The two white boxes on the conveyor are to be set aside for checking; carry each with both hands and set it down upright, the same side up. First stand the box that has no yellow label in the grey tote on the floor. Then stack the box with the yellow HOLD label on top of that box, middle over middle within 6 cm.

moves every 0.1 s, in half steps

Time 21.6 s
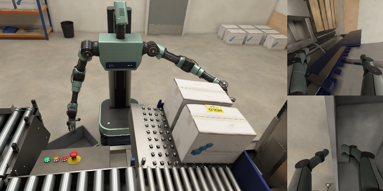C538 R354860556483598488569503427032t500475646i512524646m488524647e376735602 L667740508501546411489412455126t500575645i512426647m488426647e600693599

R500490500e500490500 L499486502e499490497
R500478500e500478500 L500476500e499480496
R498468499e501466498 L498466499e499468497
R500458500e499460502 L497456501e500460500
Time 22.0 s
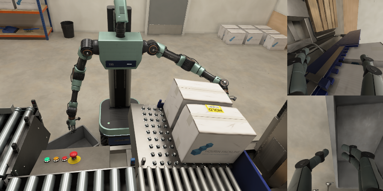C538 R354855556483598488569503427032t500475646i512524646m488524647e376731603 L667735508501545411489412455126t500575645i512426647m488426647e600689599

R500448500e496452507 L497446501e503450505
R499448502e495452509 L497444501e503450505
R498452499e496454505 L499448502e501454503
R500456500e497458501 L499452502e502456501
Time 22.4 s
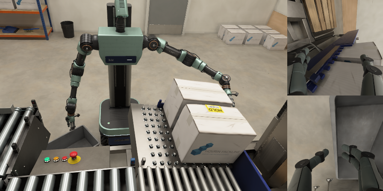C538 R354845556483598488569503427032t500475646i512524646m488524647e375721604 L667724508501546411489412455126t500575645i512426647m488426647e600679600

R500458500e499458502 L497454501e500458500
R499460502e501458498 L497456501e500460500
R499460502e501458498 L499456502e499460497
R500458500e500458500 L499456502e501458498
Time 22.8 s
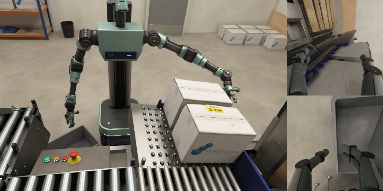C538 R354836556483598488569503427032t500475646i512524646m488524647e375712604 L667715508501545411489412455126t500575645i512426647m488426647e600670600

R500458500e500458500 L497456501e501460498
R499460502e500460500 L497458501e500460500
R500458500e500458500 L497456501e500460500
R500458500e500458500 L497454501e501458498
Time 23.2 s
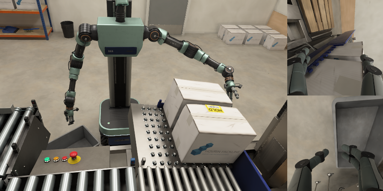C538 R354827556483598488569503427032t500475646i512524646m488524647e375703604 L667707508501545411489412455126t500575645i512426647m488426647e600661600

R498460499e501458498 L497456501e499460497
R500460500e501458498 L498456499e499460497
R500458500e499458502 L497456501e501460498
R500458500e500458500 L499456502e501458498
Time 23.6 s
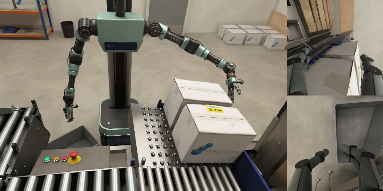C538 R354818556483598488569503427032t500475646i512524646m488524647e376694604 L667698508501545411489412455126t500575645i512426647m488426647e600652600

R497460501e501458498 L499456502e499460497
R499464502e504460495 L497462501e497462495
R500474500e505468489 L497470501e496470492
R499484497e505482491 L497482501e498482493
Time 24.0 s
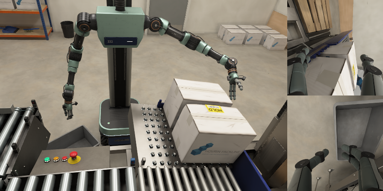C538 R354810556483598488569503427032t500475646i512524646m488524647e376686603 L667690508501545411489412455126t500575645i512426647m488426647e600644599

R498494499 L498492499
hold
hold
hold
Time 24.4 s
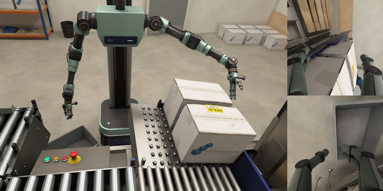C538 R354810556483598488569503427032t500475646i512524646m488524647e376685602 L667690508501545411489412455126t500575645i512426647m488426647e600643599

hold
R499476502t500493500i500507500m500507500
R506454500499502497500t500484500i500516500m500516500
R527448487499510489500t500477500i500523500m500523500 L499498504499498502500
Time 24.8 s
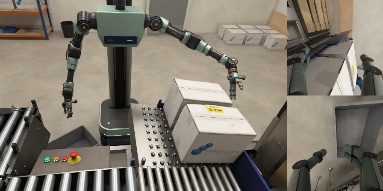C538 R355804555484598488567502426050t500466646i512533647m488533647e374682607 L667690508501545411489412455126t500575645i512426647m488426647e600643599

R551454472500518481500t500476500i500525500m500525500 L501502504499496504500
R564458461500522475500 L503506503501496504500
R572458457501522471500 L505506504501496504500
R574456456503522470500 L505506506500496506500
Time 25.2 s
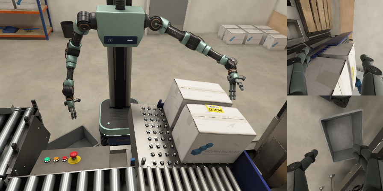C538 R370794547501599490554491416091t500446646i512554647m488554647e371680609 L668691509502546411494411454126t500575645i512426647m488426647e599644598

R579452455504520468500i500501500 L503506505500496506500
R578448457504518468500 L503506505501494504500
R581444456504516466500 L505506506501494504500
R580442460506514466500 L505506506499494504500
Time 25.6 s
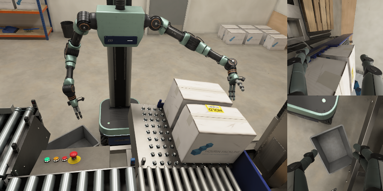C538 R388783538523597492539483410092t500445646i512554647m488554647e370680608 L669693510504546411499411454126t500575645i512426647m488426647e599645597

R577442461506512468500 L503506503498494506500
R577440461506512468500 L503508505500496506500
R576438463506510466500 L503506505501496504500
R576436465506508466500 L505506506501494504500
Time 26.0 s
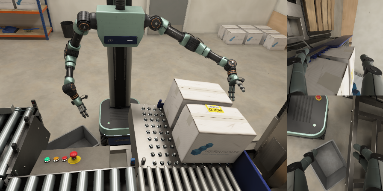C538 R405770530544590493528479406092t500445646i512554647m488554647e370681604 L670696510505546411504411454126t500575645i512426647m488426647e598646595

R575434467506506466500 L505506506501494504500
R575432467506504466500 L503506505501496504500
R573432468506504468500 L503506505501496504500
R572428470506504468500 L503504505501494504500
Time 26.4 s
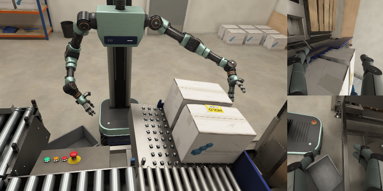C538 R422755523563578495519478404092t500445646i512554647m488554647e372683600 L671698511507547412509412454126t500575645i512426647m488426647e598646594

R572426470506504466500 L502506507501494504500
R572426472506502466500 L502506507499496504500
R570426471506502468500 L503506505499496504500
R567426473506502468500 L501506503501496504500
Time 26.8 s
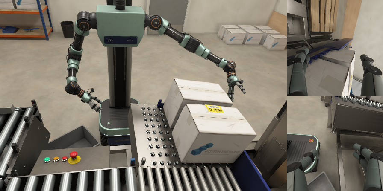C538 R437739516579561497512479403092t500445646i512554647m488554647e377686596 L672700512509547412514412454126t500575645i512426647m488426647e598647593

R567422473506500468500 L501506503500494506500
R565422474506500468500 L501506504500494506500
R565420474506500466500 L499506504501496504500
R564420476504498466500 L497506501501496504500
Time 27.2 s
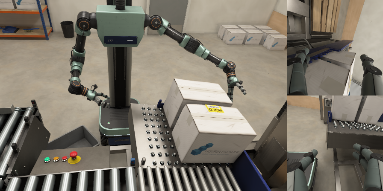C538 R452722511591541499507481402092t500445646i512554647m488554647e384690590 L673702513510548413519413455126t500575645i512426647m488426647e597647591

R564418476504498468500 L497508501498496506500
R562418477506498468500 L496508499498496506500
R563416478506498468500 L492508498498496506500
R561416479506496468500 L491510495498496508500
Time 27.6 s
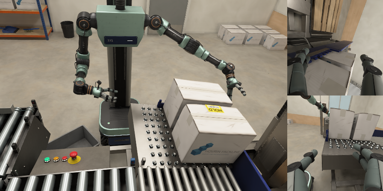C538 R466704505598519502505483402092t500445646i512554647m488554647e395692584 L672704512510547412524413456126t500575645i512426647m488426647e597648590

R558416481506496468500 L486510491497496510500
R557414478506496468500 L478512483497498510500
R558414481505494470500 L471516478496498511500
R558412482505494470500 L460518469491500516500
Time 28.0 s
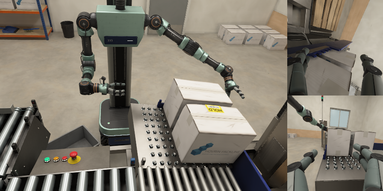C538 R479685501600496506506486401092t500445646i512554647m488554647e408693577 L668708508508545411533415459126t500575645i512426647m488426647e595650588

R554414481505494472500 L449522461490500518500
R542432486505496478500 L455518463491500516500
R530448492503496484500 L462512474493500510500
R515472498501498490500 L478502485496500505500
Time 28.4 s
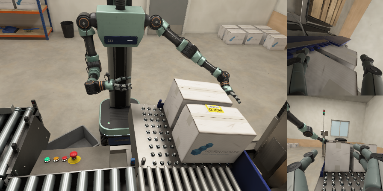C538 R488672498598481509507488401092t500445646i512554647m488554647e419692572 L659712500503540409541416464126t500575645i512426647m488426647e592655585

R502490501 L490498499499500502500
R497498501500500500500
hold
hold
hold
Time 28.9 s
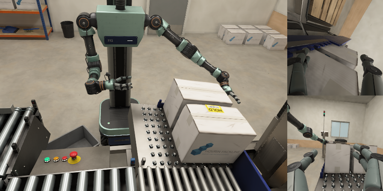C538 R488671498598481509507488401092t500445646i512554647m488554647e420691571 L659712500503540409542416465126t500575645i512426647m488426647e592655586

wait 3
L487496500497504501500
L474494496497510503500
L457492491496516507500
L442488486493522510500
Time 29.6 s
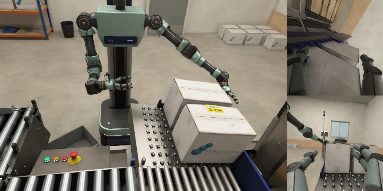C538 R488671498598481509507488401092t500445646i512554647m488554647e420691571 L654712499496539408541417463126t500575645i512426647m488426647e592656585

L431488485492524512500
R495498503 L431488485493524510500
L433488487493522508500
L433486487493522508500
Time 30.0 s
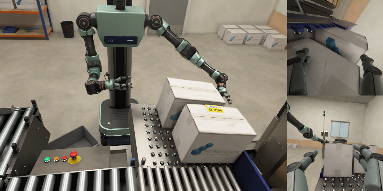C538 R488672498598481509507488401092t500445646i512554647m488554647e420691571 L641710495478533408541418461126t500575645i512426647m488427647e590657585

L431486487494522506500
L433486486494522506500m500499499
L433486487494522505500m500499500
L433484486493522502500
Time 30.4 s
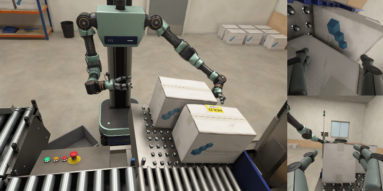C538 R488672498598481509507488401092t500445646i512554647m488554647e420691571 L627708492462528412538417458126t500575645i512426647m488426646e589660586

L435484488493520502500
L433486487493520502500
L435486488495518503500
L433486487494520500500m500501500
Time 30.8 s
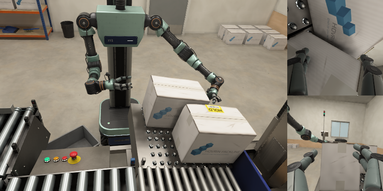C538 R488671498598481509507488401092t500445646i512554647m488554647e420691571 L613705489449524417532416456126t500575645i512426647m488425647e587662588

L432484489494520500500
L434484490494518500500
L432484489493518502500
L434484490493518502500
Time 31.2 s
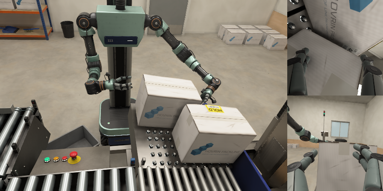C538 R488671498598481509507488401092t500445646i512554647m488554647e420691571 L599703487438520424525414456126t500575645i512426647m488425646e585665588

L442486490494516500500
L452488493494512500500
L468490496496508501500
L477492499497506501500m500501500
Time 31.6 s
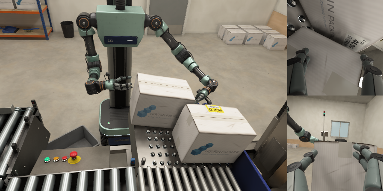C538 R488671498598481509507488401092t500445646i512554647m488554647e420691571 L589701485431517430521412458126t500575645i512426647m488426646e583667587

hold
Lm500502501
hold
hold
R501498503 L483498501499502496500
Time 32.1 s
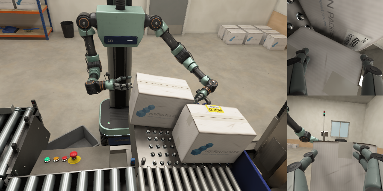C538 R488671498598481509507488401092t500445646i512554647m488554647e420691571 L588700485430517431520412458126t500575645i512426647m488425646e583667587

R505500506501502498500 L471498499499504491500
R504502508 L465498499499504489500
R502502507499502497500 L465498499499506489500m500501500
R492498504 L466494500500510487500
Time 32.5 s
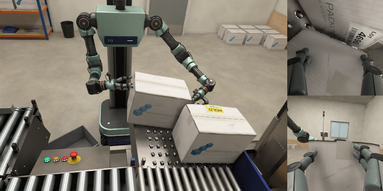C538 R489672499598480508505488401092t500445646i512554647m488555647e421691573 L582701485429522433511410458126t500575645i512426647m488427647e583668589

R485496500501500496500m500499500 L466492502502516486500
R482494497 L462488501501520484500m500499500
R484494497501498496500 L460486500500522481500t500494502
R494494500m500504501 L466488502t500492504m500498500
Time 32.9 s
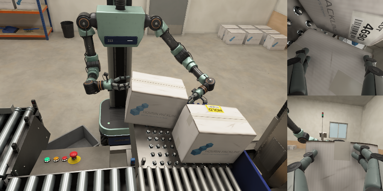C538 R484672498597478506503489401089t500445646i512554647m488550645e417692574 L578700485425529441501411455126t500582642i512426647m488427647e582668588

Rm500506502 L474490502497512489500t500490505
R510494501499494497500m500507502 Lt500488505
Rm500508502 Lt500487505
Rm500508502 Lt500487505
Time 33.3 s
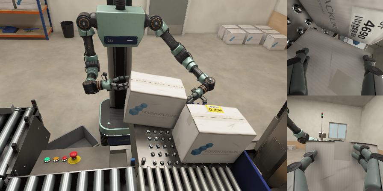C538 R484671498597478505502488401090t500445646i512554647m488551646e416692574 L577699485424530442501411454126t500580643i512426647m488426647e582668587

Rm500508502 Lt500487505
Rm500507501 Lt500487505
Rm500506501 Lt500486505
R514498502501496498500t500499499 L479498502t500485505
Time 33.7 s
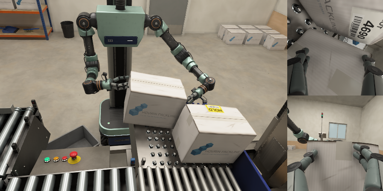C538 R484671498597478505502488401092t500446646i512554647m488554646e416692574 L577699485425529441501411454126t500578644i512426647m488426647e582668587

R516498501498502499500 L476502503
R515500500497504501500 L476502503t500485505
R513500500500498500500 Lt500484506
R509498497501494498500t500503501 L479494502t500483506
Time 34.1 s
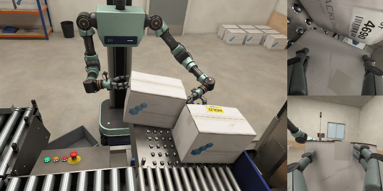C538 R484671499597478502499487401095t500442645i512554647m488555647e417692576 L577700485425529441502411454126t500578644i512426647m488426647e582668587

R508492494501498496500t500503501 L477488499494512486500t500482507
R506482494501500496500t500503501 L476476497494514486500t500482506
R504470493500500494500t500505501 L472462495492516485500
R498460493501500490500t500506501 L468452494492518487500
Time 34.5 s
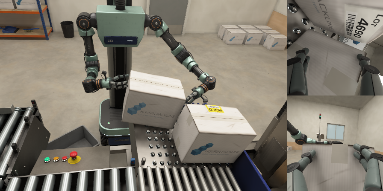C538 R483668497597475501497488401097t500441645i512554647m488557647e416693575 L576695483424530443499411455122t500565649i512426647m488426647e583667587

R492458493501498490500t500507501 L462450494491518489500t500494502
R492462493499496491500t500505501 L460454494493518489500t500501500
R494466494499496491500t500506501i500497500m500497501 L462462494493516489500t500506499
R499474496t500508501i500494501m500493501 L467472498t500509498
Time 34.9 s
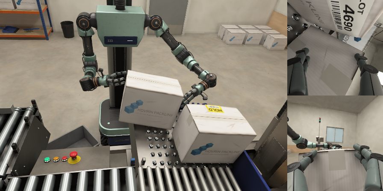C538 R479661496596470500496488401093t500445645i512553647m488558646e412693574 L573688481421530446496410456119t500562650i512426647m488426647e583666585

Rt500512501i500491501m500489502 L474482502t500511497
Rt500510500i500494500m500491501 Lt500512496
Rt500503500i500499500m500494502 L480490502494510492500t500511496
Rt500491499i500507499m500503501 Lt500508496
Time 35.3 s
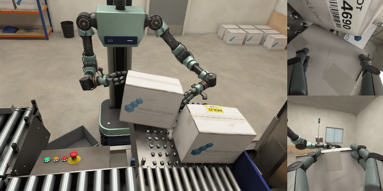C538 R479661496595470499495488401076t500454646i512547647m488548646e412693574 L572688482421530447495410457126t500572647i512426647m488426647e583666585

Lt500507496
Rm500508501 Lt500507497
Rm500508502 Lt500506497
Rm500506502
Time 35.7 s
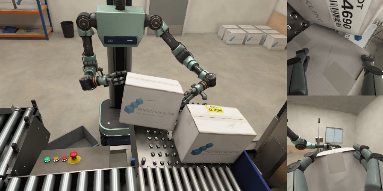C538 R479661496595470499495488401092t500446645i512553646m488556645e412693574 L572688482421530447495410457126t500576645i512426647m488426647e583666584

Rt500499500 Lt500504498
hold
Rm500497502
Rm500494502 L485490502t500502500
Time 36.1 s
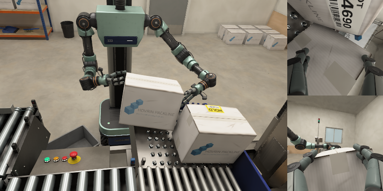C538 R479661495595470498494488401096t500445645i512554646m488563645e412693574 L572688482421530447495410457126t500578644i512426647m488426647e583666584

Rm500491503 Lt500501500
Rm500489503
Rm500487503 Lt500501500
Rm500486503 Lt500500501
Rm500486503
Rm500488503 Lt500499500
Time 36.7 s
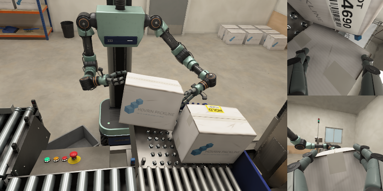C538 R479661496595470498494488401092t500445645i512554646m488554646e412693574 L572688482421530447495410457126t500577645i512426647m488426647e583666584

hold
Lt500499500
Rm500502502 Lt500498500
Rm500507502
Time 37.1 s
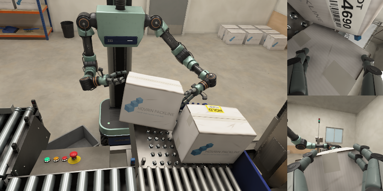C538 R479661496595470499495488401085t500445645i512554646m488540647e412693574 L572688482421530447495410457126t500577645i512426647m488426647e583666584

Rm500512502
Rm500515501 Lt500497501
Rm500518501
Rm500519500 Lt500497502
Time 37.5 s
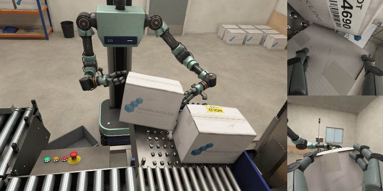C538 R479661496595470499496488401088t500445645i512554646m488546647e412693574 L572688481421530447496410457126t500576644i512426647m488426647e583666584

Rm500517500 Lt500497502
Rm500512499 Lt500497502
Rm500505500
Rm500496502
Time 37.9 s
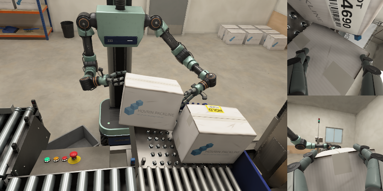C538 R479661495595470498495488401100t500445645i512554646m488571644e412693574 L572688482421530447495410457126t500574646i512426647m488426647e583666584

Rm500488504
Rm500482505
Rm500478505 Lt500501499
Rm500475505
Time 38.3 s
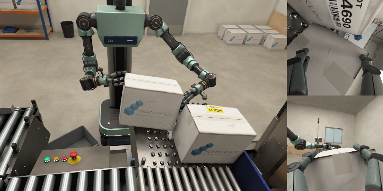C538 R479661495595470498494489401099t500445645i512554646m488569644e412693575 L572688482421530447495410457126t500573646i512426647m488426647e583666584

Rm500474504 Lt500502499
Rm500475503
Rm500480503 Lt500502499
hold
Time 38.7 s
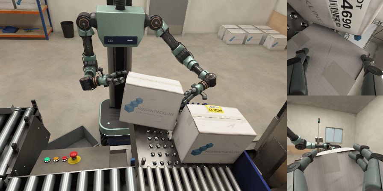C538 R479661496595470499495489401085t500445645i512554646m488539646e412693574 L572688482421530447495410457126t500576645i512426647m488426647e583666584

R508492500499492497500m500499503
Rm500508503
Rm500514503 Lt500497502
Rm500520502
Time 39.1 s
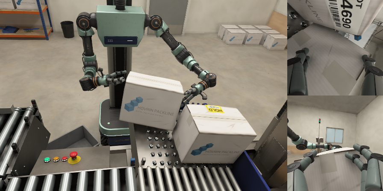C538 R479661496595470500496489401082t500444645i512554646m488534646e412693574 L572688481421530447495410457126t500578644i512426647m488426647e583666584

Rm500524502 Lt500496502
Rm500527501 Lt500495502
Rm500527500
Rm500523498 Lt500496502
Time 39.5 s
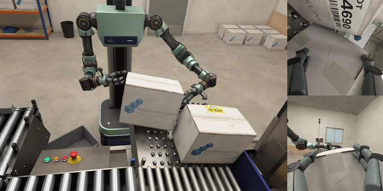C538 R478660496595470499495488401094t500445645i512554646m488559646e412693574 L572688481421529447496410457126t500575645i512426647m488426647e583666584

Rm500515498 Lt500496502
Rm500504500
Rm500492503
Rm500484505 Lt500501500
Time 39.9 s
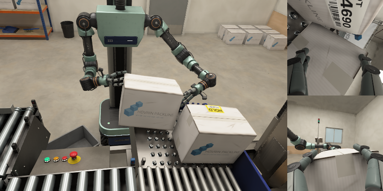C538 R479661495595470498495489401104t500445645i512554646m488578641e413693574 L571688482420530447494410458126t500571647i512426647m488426647e583666584

Rm500477506 Lt500503499
Rm500473507
R507494504m500470506 Lt500504498
Rm500470505 Lt500504498
